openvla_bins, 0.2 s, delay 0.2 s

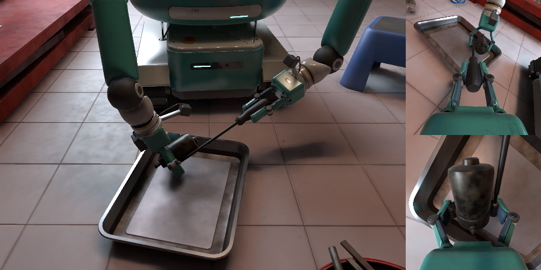R -77 67 824, 36 65 67, 41 53 -74, 85. L 123 -57 801, -82 57 -6, -50 -67 55, 22. Camera 566, 0 -81 -58

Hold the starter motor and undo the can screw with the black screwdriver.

128 128 128 128 128 128 200 128 128 128 197 81 133 1
